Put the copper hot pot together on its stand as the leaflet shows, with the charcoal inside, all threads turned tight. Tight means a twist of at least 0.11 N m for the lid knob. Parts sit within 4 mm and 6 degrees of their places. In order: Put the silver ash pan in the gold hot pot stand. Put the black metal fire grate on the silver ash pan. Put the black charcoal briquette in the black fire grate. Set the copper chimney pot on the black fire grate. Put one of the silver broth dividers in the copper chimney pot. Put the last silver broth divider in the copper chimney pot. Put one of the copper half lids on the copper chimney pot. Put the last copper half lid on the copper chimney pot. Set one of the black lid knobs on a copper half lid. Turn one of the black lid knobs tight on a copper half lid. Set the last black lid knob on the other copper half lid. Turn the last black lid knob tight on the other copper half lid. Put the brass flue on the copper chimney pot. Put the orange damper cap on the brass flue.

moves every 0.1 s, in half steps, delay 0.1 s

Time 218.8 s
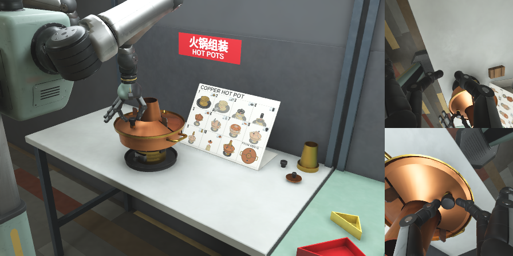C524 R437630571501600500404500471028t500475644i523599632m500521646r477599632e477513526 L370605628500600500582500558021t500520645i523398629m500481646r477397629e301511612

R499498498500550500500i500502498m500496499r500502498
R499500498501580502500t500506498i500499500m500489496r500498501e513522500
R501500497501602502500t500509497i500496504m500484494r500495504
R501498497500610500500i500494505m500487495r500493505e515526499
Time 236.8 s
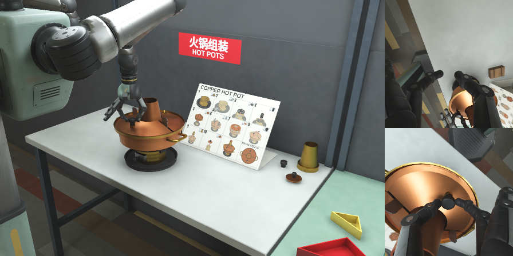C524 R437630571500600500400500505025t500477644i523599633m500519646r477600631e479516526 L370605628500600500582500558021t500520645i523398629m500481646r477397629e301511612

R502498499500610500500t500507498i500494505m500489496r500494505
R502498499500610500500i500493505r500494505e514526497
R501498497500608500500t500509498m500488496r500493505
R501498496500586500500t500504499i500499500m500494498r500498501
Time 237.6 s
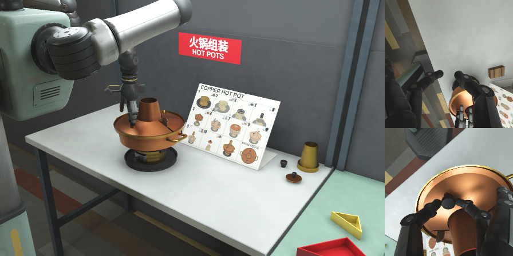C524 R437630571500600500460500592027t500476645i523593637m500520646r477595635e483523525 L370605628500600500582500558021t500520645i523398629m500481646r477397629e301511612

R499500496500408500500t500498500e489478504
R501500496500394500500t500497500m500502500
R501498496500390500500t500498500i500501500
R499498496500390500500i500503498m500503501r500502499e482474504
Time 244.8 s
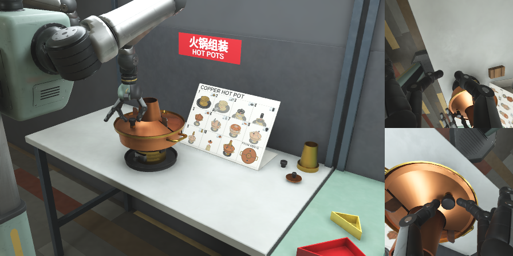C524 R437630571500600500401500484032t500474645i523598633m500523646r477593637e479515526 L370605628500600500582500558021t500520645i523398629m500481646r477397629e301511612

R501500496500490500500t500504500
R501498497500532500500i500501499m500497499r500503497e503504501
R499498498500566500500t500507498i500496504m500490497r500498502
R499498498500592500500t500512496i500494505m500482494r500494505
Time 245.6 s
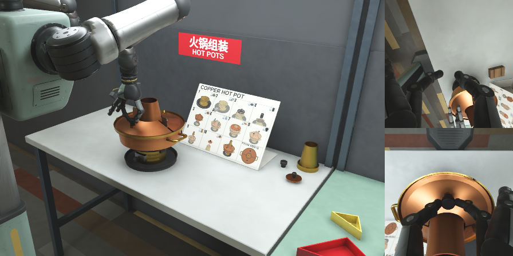C524 R437630571500600500423500563023t500478644i523595635m500518645r477596635e482520525 L370605628500600500582500558021t500520645i523398629m500481646r477397629e301511612

R501498497501586502500t500505499i500498501m500493498r500498501
R501500497501552502500t500499500i500504497m500499500r500504497
R501500497500510500500m500500499
R501500496499468498500t500499500
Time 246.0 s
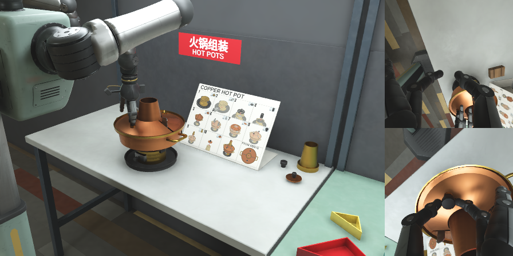C524 R437630571500600501465499594025t500477645i523594637m500519646r477594636e484524524 L370605628500600500582500558021t500520645i523398629m500481646r477397629e301511612

R501500496499434498500t500499500m500500499e491478503
R499498496500408500500m500501500
R499498496500394500500t500497500m500501500
R501498496502390499500m500501500e484474504
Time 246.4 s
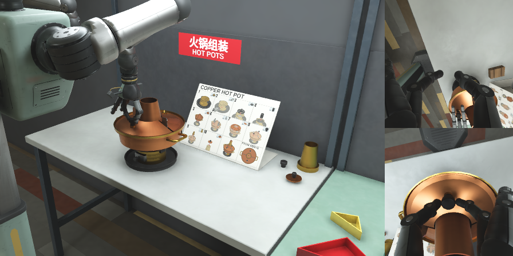C524 R437630571500600500421500561028t500476645i523596635m500521645r477596635e482521525 L370605628500600500582500558021t500520645i523398629m500481646r477397629e301511612

R500498494502388499500
R501498496500394500500i500503497m500502501r500503498
R501498497500412500500t500504500i500507494m500499501r500506494
R499498498502448499500t500502499i500506495m500499500r500505495e489486504
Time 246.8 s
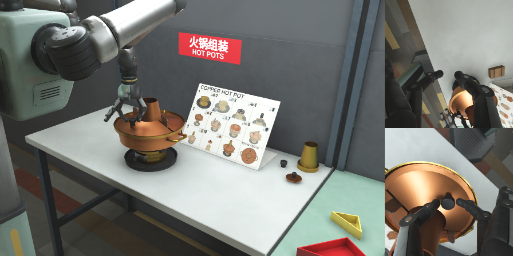C524 R437630571500600500401500485031t500473645i523597634m500522646r477597634e479516525 L370605628500600500582500558021t500520645i523398629m500481646r477397629e301511612

R499500496502476499500t500507498i500501499m500490497r500503498
R499500496500492500500t500499500i500501499m500499500r500504496
Rt500505499m500494499r500503497
R501498496t500510497i500496503m500487496r500498501
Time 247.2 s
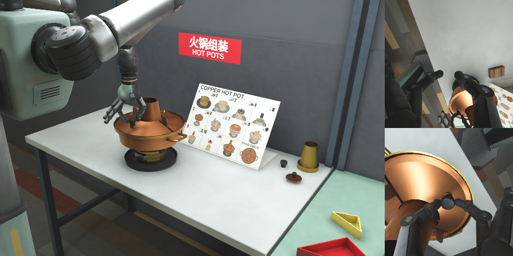C524 R437630571500600500405500467026t500475644i523601631m500519646r477600631e478513526 L370605628500600500582500558021t500520645i523398629m500481646r477397629e302510612

Rt500515495i500494505m500481492r500494505
R501498496500514500500i500494505m500483493r500494505
R499498498500540500500t500513496i500494505r500494505
R499496498500568500500t500512497i500493505m500485495r500493505
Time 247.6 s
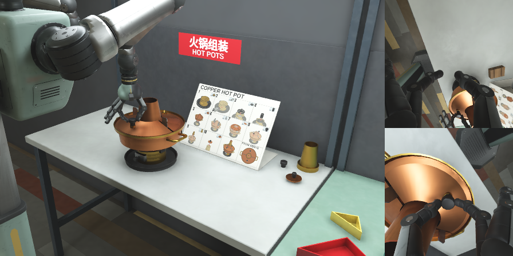C524 R437630571500600500403500476023t500477644i523596635m500517645r477595635e478514526 L370605628500600500582500558021t500520645i523398629m500481646r477397629e301510612

R501496497500592500500t500511497i500493505r500493504e512518498
R501498497500606500500m500486495r500493504
R502498499500608500500t500509497i500495503m500487495r500493504
R502498499500608500500t500507498i500497502m500489496r500493504e514524497
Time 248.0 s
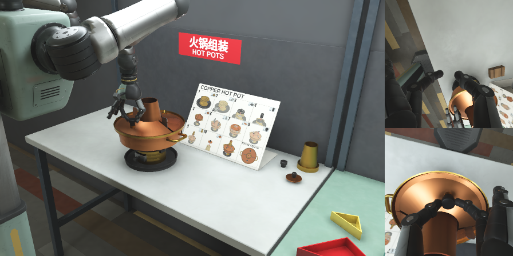C524 R437630571500600500411500546023t500478644i523589640m500518646r477587640e481518525 L370605628500600500582500558021t500520645i523398629m500481646r477397629e301511612

R502498499501608502500m500490497r500493504
R501498497500588500500t500503499m500495498r500499501
R501498496500552500500t500501500i500501499m500499500r500504498
R499498496500508500500t500499500m500500499r500505497
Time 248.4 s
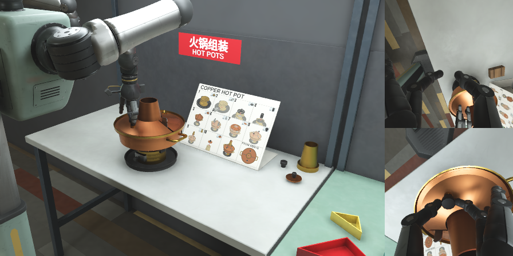C524 R438630571500600500462500592024t500477645i523587642m500519646r477582644e484524525 L370605628500600500582500558021t500520645i523398629m500481646r477397629e301511612

R501498496500468500500m500500499e492488503
R499498496500434500500t500499500m500500499
R499498496500408500500t500498500m500501500
R501498496502394499500t500497500m500502501e488474502
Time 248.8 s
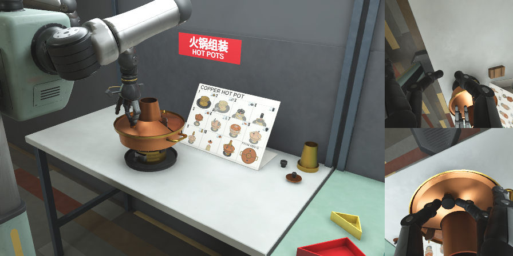C524 R437630571500600500435500576027t500476645i523588641m500520645r477586641e483522525 L370605628500600500582500558021t500520645i523398629m500481646r477397629e301511612

R501498496502390499500
R500500494500392500500i500503498m500502500r500503498
R499500496500390500500t500500499i500509494m500503500r500509494e479476507
R499498498502414499500t500504500i500515489m500498500r500516488
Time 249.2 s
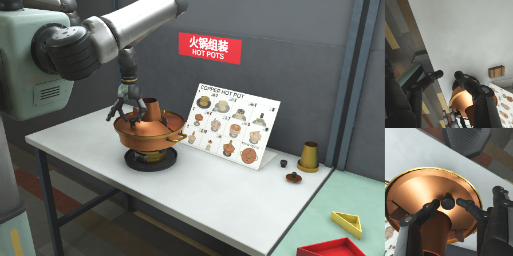C524 R437630571500600500400500503031t500473645i523589640m500522646r477588640e480517525 L370605628500600500582500558021t500520645i523398629m500481646r477397629e301511612

R501498496502448499500
R501498496500490500500
R499498498500530500500t500502499i500502498m500497499r500502498
R499500498500566500500t500506498i500499501m500490497r500498502
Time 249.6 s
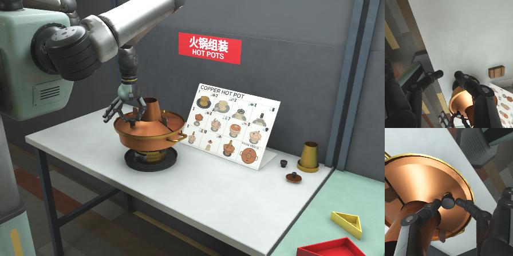C524 R437630571500600500403500476027t500476645i523601631m500520646r477602629e478514525 L370605628500600500582500558021t500520645i523398629m500481646r477397629e301511612

R501500497500594500500t500511496i500495504m500483493r500495504e511522500
R501498497500606500500i500493505r500494505
R501498497501610502500t500512496i500493506m500484494r500494505
R502498499501612502500t500508498i500493505m500490497r500494505e514526497
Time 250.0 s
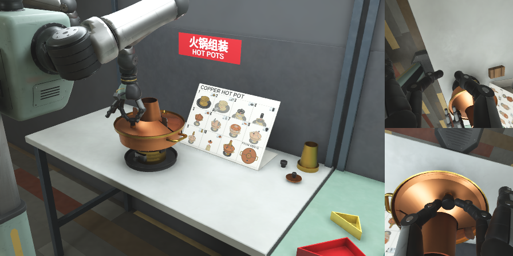C524 R437630571500600500410500544023t500477644i523595636m500518645r477597633e480518525 L370605628500600500582500558021t500520645i523398629m500481646r477397629e301511612

R504498501500610500500t500504499i500493504m500495499r500493505
R504498501500588500500t500501500i500498501m500498500r500498501
R506500500500552500500t500499500i500504497m500500499r500503497
R504498499500510500500t500499500m500500499r500505496
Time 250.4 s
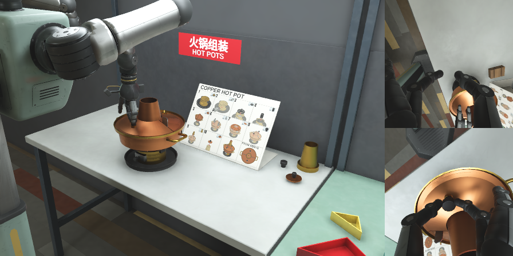C524 R437630571500600500462500592022t500478644i523589639m500518646r477591638e483524525 L370605628500600500582500558021t500520645i523398629m500481646r477397629e301511612

R501498497500468500500t500499500m500500499e494488502
R501498496502434499500t500499500m500501500
R499498496502406499500t500498500
R499500496499394498500m500501500e482476509
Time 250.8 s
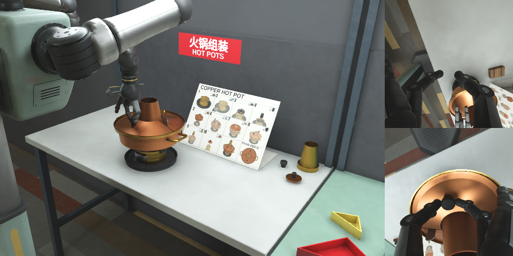C524 R437630571500600500435500576026t500476644i523593637m500519645r477596634e483522525 L370605628500600500582500558021t500520645i523398629m500481646r477397629e302511612

R499498496500388500500t500498500
R499498496500390500500e484474504
R501500496502392499500t500500499
R501498496502414499500t500499501i500509493m500500502r500507495
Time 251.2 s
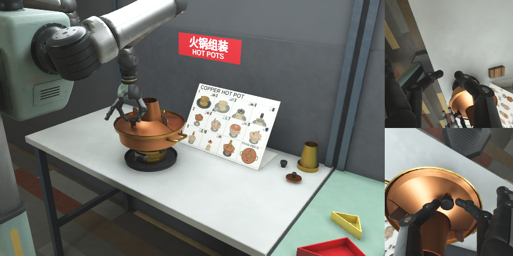C524 R437630571500600500400500502029t500473644i523593636m500520645r477596634e480517525 L370605628500600500582500558021t500520645i523398629m500481646r477397629e301511612

R499498496500450500500t500503500i500508494m500497500r500506496e489486504
R499498496500476500500t500508498i500502499m500489497r500499501
Rt500514496i500495504m500482493r500494505
R499500498t500514496i500494505m500483493r500494505
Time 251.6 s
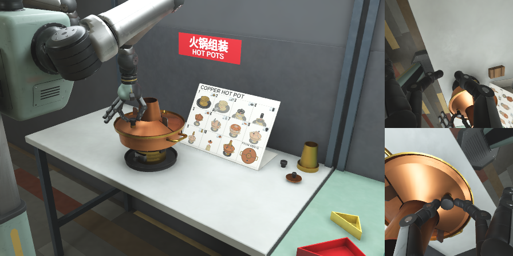C524 R437630571500600500405500468023t500475644i523599632m500516645r477599632e478513526 L370605628500600500582500558021t500520645i523398629m500481646r477397629e301510612

Rt500515496i500493505m500483493r500494505
Rt500514496i500493505r500493505
Rm500482493
Rt500520492i500495503m500472486
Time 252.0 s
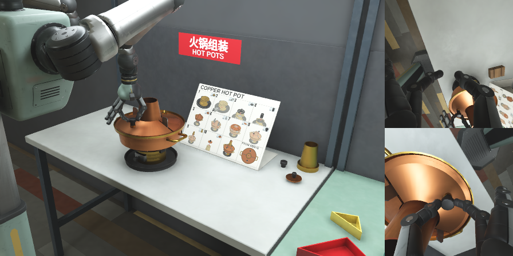C524 R437630571500600500405500468022t500477644i523591639m500516645r477591638e478513526 L370605628500600500582500558021t500520645i523398629m500481646r477397629e301511612

R500500500t500522491i500496502m500471485r500496503
Ri500496502m500470485r500495503
Ri500495502r500496502
Ri500495503r500499500
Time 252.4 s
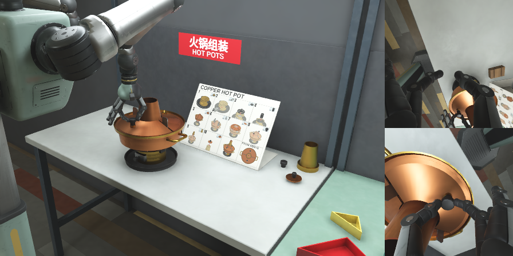C524 R437630571500600500405500468021t500477644i523586642m500516645r477586642e477513526 L370605628500600500582500558021t500520645i523398629m500481646r477397629e301511612

Ri500495503r500498501
R499500498500508500500i500495502r500496502
R499500498500516500500i500498501
R499498498500524500500
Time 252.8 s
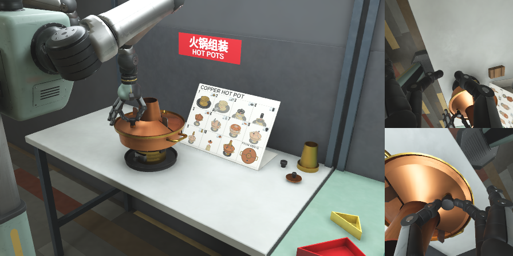C524 R437630571500600500404500472021t500477644i523579645m500516645r477583643e478514526 L370605628500600500582500558021t500520645i523398629m500481646r477397629e301511612

R501498497500528500500i500499500r500497501
R501500497500530500500
R501500497500530500500
R503500497500528500500r500498501
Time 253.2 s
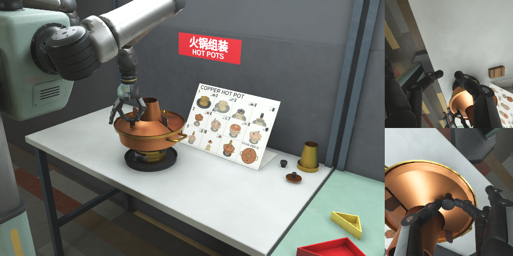C524 R437630571500600500400500492021t500478644i523578645m500516645r477579644e479515526 L370605628500600500582500558021t500520645i523398629m500481646r477397629e301511612

R503500497500524500500
R503500497500516500500
hold
hold
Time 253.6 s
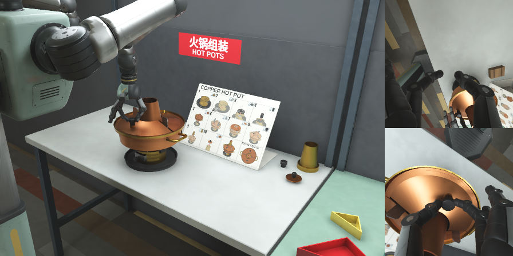C524 R437630571500600500400500506020t500479644i523578645m500516645r477578645e480517525 L370605628500600500582500558021t500520645i523398629m500481646r477397629e302510612

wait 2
R503500497
R504500494500498500500
R504500494500496500500
R504500492502496499500
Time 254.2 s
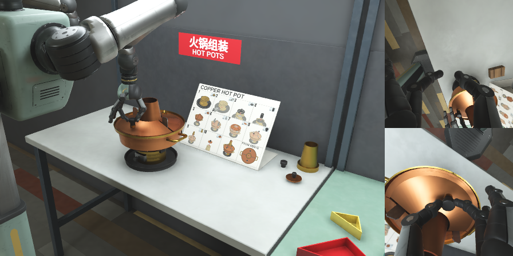C524 R437630570500600499400500505020t500479644i523578645m500516645r477578645e480517525 L370605628500600500582500558021t500520645i523398629m500481646r477397629e302511612

hold
R502500495500498500500
hold
hold
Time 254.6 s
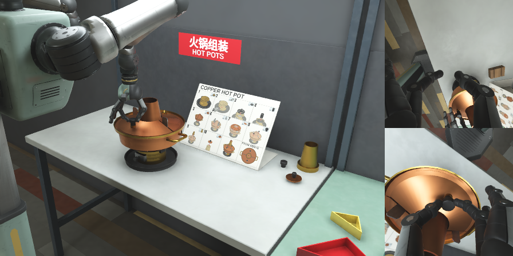C524 R438630570500600500400500503020t500479644i523578645m500516645r477578645e481517525 L370605628500600500582500558021t500520645i523398629m500481646r477397629e302510612

hold
R500500494
R499500492
hold
Rt500517494m500473487
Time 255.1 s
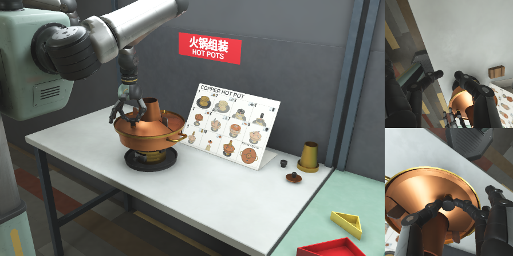C524 R438630570500600500400500503019t500479644i523578645m500516645r477578645e481517525 L370605628500600500582500558021t500520645i523398629m500481646r477397629e302511612

Rt500519493m500471485
Rt500520492m500470484
hold
Rt500518493m500473486
R499500496t500519493m500471485
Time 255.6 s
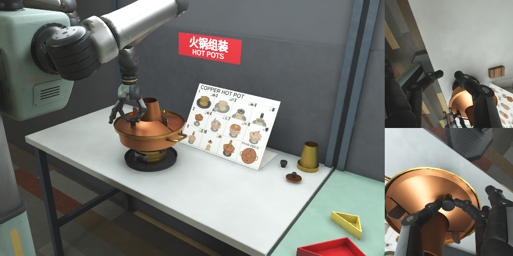C524 R438630569500600500400500503019t500478644i523578645m500515645r477578645e481517524 L370605628500600500582500558021t500520645i523398629m500481646r477397629e301511612

Rt500520492m500470484
Rt500515495m500477489
Rt500505498m500492497
Rt500499500m500501500
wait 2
Rt500499500m500501500
Rt500497500m500503500
Rt500493500i500508496m500509500r500508496
Rt500492500i500514492m500509501r500514492
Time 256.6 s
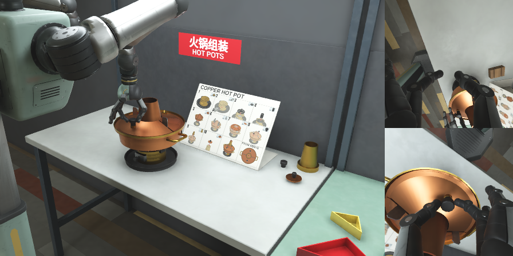C524 R437630569500600500400500503027t500475644i523578645m500519645r477578645e481517525 L370605628500600500582500558021t500520645i523398629m500481646r477397629e301511612

Rt500495500i500514492r500514492
Rt500499501i500513492m500504501r500513491
Ri500510493r500512492
R501496497i500509494r500510493
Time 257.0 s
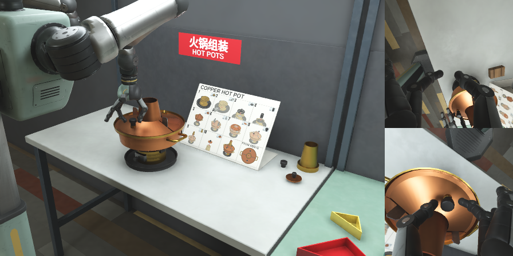C524 R437630569500600500400500503040t500469645i523594636m500527646r477594636e481517525 L370605628500600500582500558021t500520645i523398629m500481646r477397629e301511612

R501482496t500501500i500506495e495486498
R499468496e495476493
R495454491i500502498r500501499e499470485
R490442484r500502498e498464482
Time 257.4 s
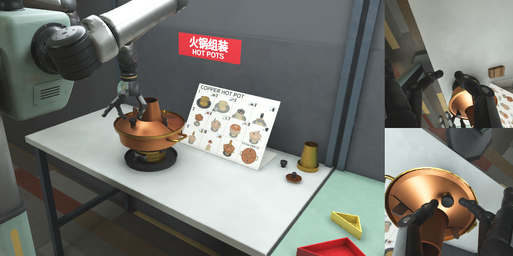C524 R437626569500600500400500503040t500470645i523601630m500528646r477601631e480514524 L370605628500600500582500558021t500520645i523398629m500481646r477397629e301510612

R489428483
R492422484
R494434489r500503497
R498456494
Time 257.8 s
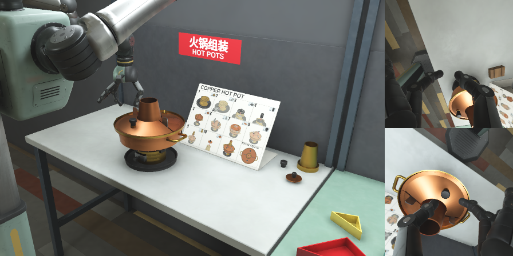C524 R435610566500600500400500503040t500470645i523602629m500528646r477600631e480504518 L370605628500600500582500558021t500520645i523398629m500481646r477397629e301510612

R501478497
R501494497
hold
R501498497
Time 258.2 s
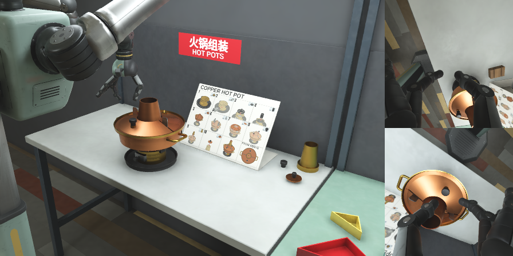C524 R435606566500600500400500503040t500470645i523602629m500528646r477601631e480501516 L370605628500600500582500558021t500520645i523398629m500481646r477397629e302510612

hold
B504495503
B510487509
B518477516
B525469521
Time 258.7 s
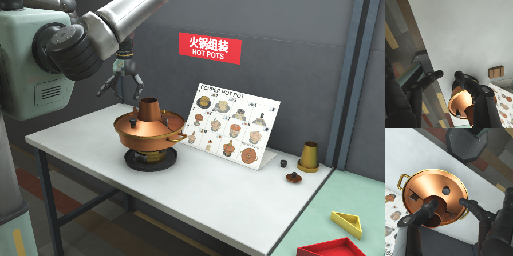C524 R436606567500600500400500502040t500470645i523602629m500528646r477601631e483501517 L370605628500600500581500559021t500520645i523398629m500481646r477397629e303510612

B531462526
B536456531
B538452534
B540451535
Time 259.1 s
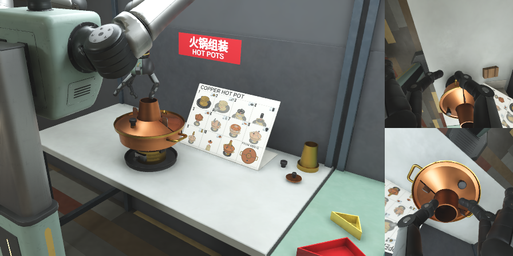C524 R452606573500600500400500494040t500470645i523602629m500528646r477601631e501501527 L382605629500600500576500565021t500520645i523398629m500481646r477397629e315510607

B540451535
B540452534
L502498498 B536456530
B532460527
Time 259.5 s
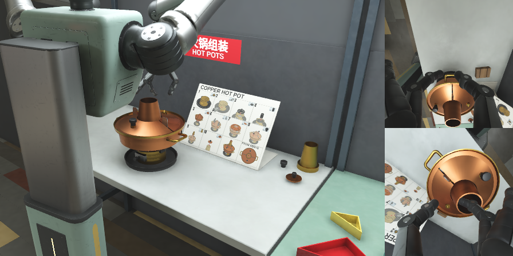C524 R470606583500600500401500484040t500470645i523602629m500528646r477601631e523501542 L394605631500600500569500573021t500520645i523398629m500481646r477397629e330511602

R498498496 B526467523
B519476518
B512484512
B505493505
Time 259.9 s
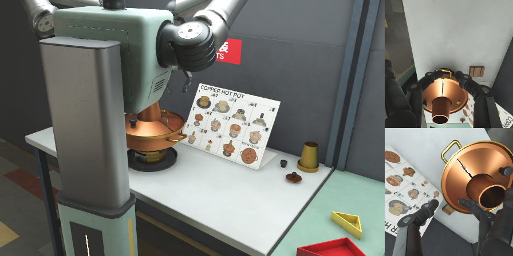C524 R483606591499600500403499477040t500470645i523602629m500528646r477601631e538501554 L404605634499600500563500578021t500520645i523398629m500481646r477397629e340510600

hold
hold
hold
hold
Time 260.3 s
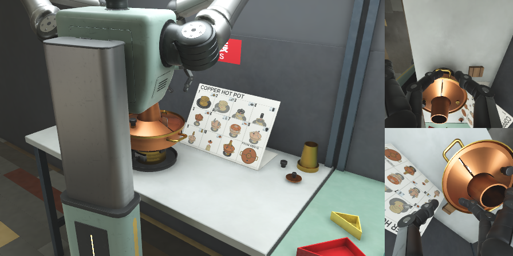C524 R482606592500600500403500476040t500470645i523602629m500528646r477601631e540501556 L403605633500600500562500578021t500520645i523398629m500481646r477397629e341510599

hold
hold
hold
hold
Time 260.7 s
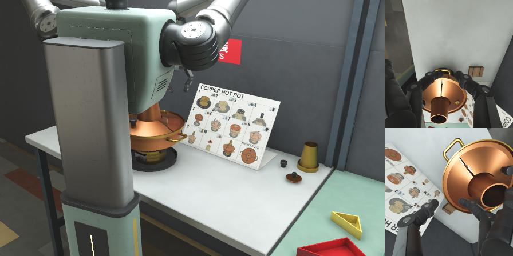C524 R483606592500600500403500476040t500470645i523602629m500528646r477601631e540501556 L404605634500600500563500578021t500520645i523398629m500481646r477397629e342510600

R514500493500498500500t500499500m500502500
R534504492502496502500t500498500
R561506488502492502500m500502500
R583510483502488502500
